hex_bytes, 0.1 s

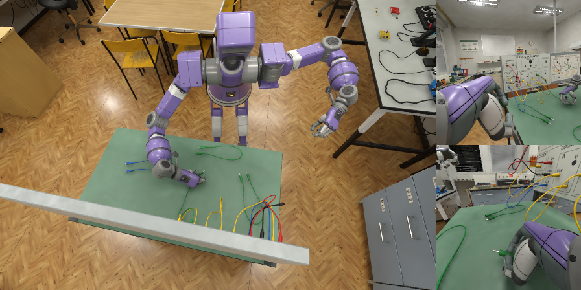R -129 1000 384, 37 83 42, 75 0 -66, 0, tips 18 35 106, 19 56 108, 7 43 65, -10 41 58. L 383 784 492, -62 75 -22, 18 42 89, 10, tips 17 -29 107, 18 -64 108, 6 -44 74, -10 -41 66. Base. Camera 1018, -4 87 49, 100 4 0

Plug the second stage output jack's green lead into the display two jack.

8AF7FE6FE800800800FEF7FF80E7F38047F47FB8008077F48008077F4800800800800800800E68800800800800800800800800800800800800800800800
